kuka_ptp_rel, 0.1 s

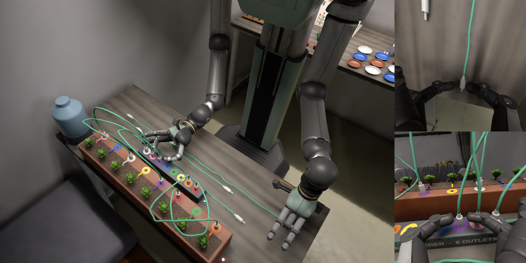R joints 2 -5 -33 72 36 3 95, 637 -58 68, 98 -5 -17, -5 -100 1, 21, tips 0 -20 128, 23 102 129, 0 19 130, -23 102 129. L joints 11 1 26 91 2 -92 -27, 533 413 40, 19 0 -98, -98 -2 -19, 18, tips 0 19 129, 23 -103 129, 0 -17 130, -23 -103 129. Torso joints 810. Base. Camera 968 397 855, -50 -41 -76, -64 77 0

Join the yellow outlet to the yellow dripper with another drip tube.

R: PTP_REL {A1 -1.01, A2 0.35, A3 -0.33, A4 1.79, A5 0.29, A6 -0.50, A7 -0.59}
R: GRIP(17.6)
R: SET_thumb({thumb_x 0.0, thumb_y 0.7, thumb_z -1.1})
L: GRIP(17.4)
